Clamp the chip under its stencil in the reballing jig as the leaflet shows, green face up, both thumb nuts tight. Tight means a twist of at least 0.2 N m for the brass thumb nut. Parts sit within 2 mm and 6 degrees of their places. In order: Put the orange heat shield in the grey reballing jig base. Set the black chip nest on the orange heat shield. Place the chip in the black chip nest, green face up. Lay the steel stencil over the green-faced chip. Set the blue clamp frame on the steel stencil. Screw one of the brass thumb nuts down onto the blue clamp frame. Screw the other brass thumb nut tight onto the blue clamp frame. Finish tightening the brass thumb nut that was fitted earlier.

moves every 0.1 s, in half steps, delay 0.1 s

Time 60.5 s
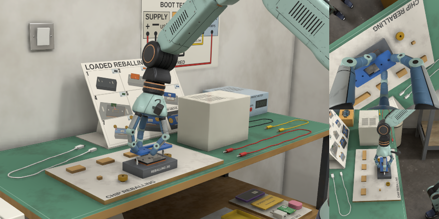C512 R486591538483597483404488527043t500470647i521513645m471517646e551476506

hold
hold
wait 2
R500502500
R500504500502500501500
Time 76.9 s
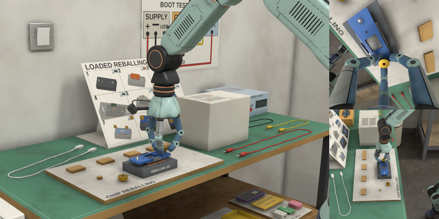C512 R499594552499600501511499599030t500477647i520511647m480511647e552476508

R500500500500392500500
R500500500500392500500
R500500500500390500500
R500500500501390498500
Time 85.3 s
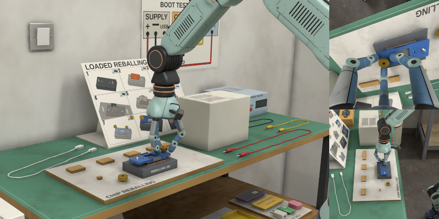C512 R499594552499600500400499493031t500477647i521511646m480511647e552477508

R500500500501392498500
R500500500500390500500
R500500500500392500500
R500500500500390500500
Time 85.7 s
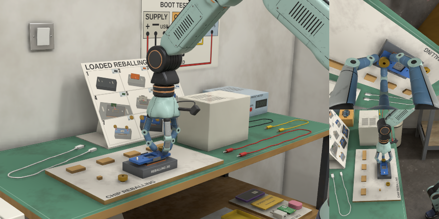C512 R499594552500600500437500422031t500477647i521511646m480511647e551477508

R500500500500390500500
R500500500500392500500
R500498500500390500500
R500498500500398500500
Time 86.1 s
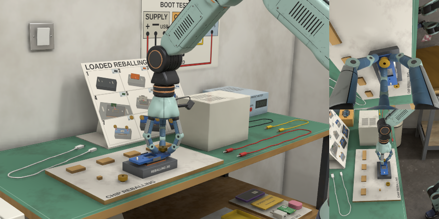C512 R499594552499600500514500401031t500477647i521511646m480511647e551477508

R500500500500438500500
R500500500500480500500
R500500500
Rt500505500i496498500m505498500
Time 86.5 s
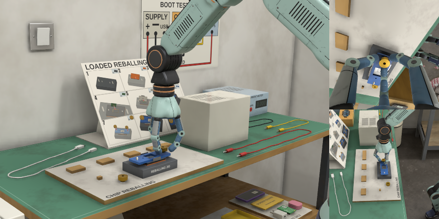C512 R499594552500600500559500419031t500477647i521511646m480511647e552477508

hold
Rt500505500i496498500m505498500
Rt500505500i496498500
Rt500502499i496498499m504497498
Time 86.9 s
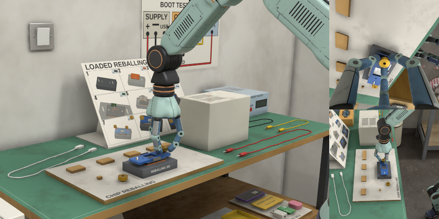C512 R499594552499600500559501419023t500482647i518510647m483510647e552477508

Rt500505497i492496496m508495495
Rt500506496i491495495m510494495
Rt500506497i492496496m509495496
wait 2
R500500500500546500500
R500500500500590500500
R500500500500608500500
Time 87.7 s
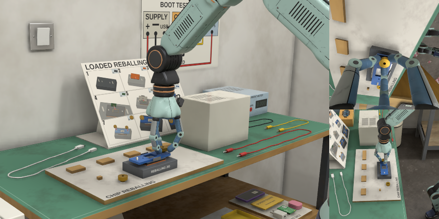C512 R499594552499600500539500408021t500482646i517509646m484509647e552477508

R500500500500610500500
R500500500500608500500
R500500500500610500500
R500500500500608500500
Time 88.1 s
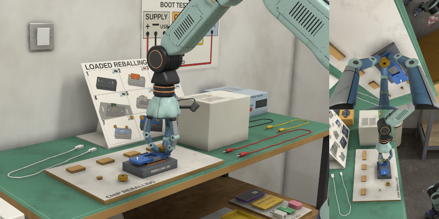C512 R499594552499600500460500409021t500482646i517509646m484509646e552477508

R500500500500610500500
R498500499500608500500
R498500499500608500500
R498500499500608500500
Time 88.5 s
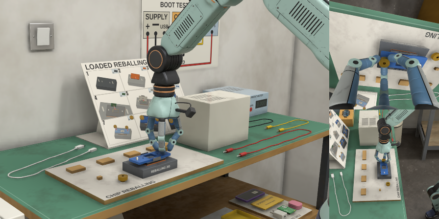C512 R499594552499600500405500468021t500481646i517509646m484509646e552477508

R500500500500610500500
R500500500500608500500
R498500499500608500500
R498500499502608501500
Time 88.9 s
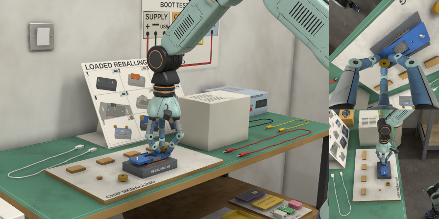C512 R500594552500600500412500548021t500481646i517509646m484509646e552477508

R498500499502608501500
R498500499499608502500
R499500502499610502500
R499500502500610500500
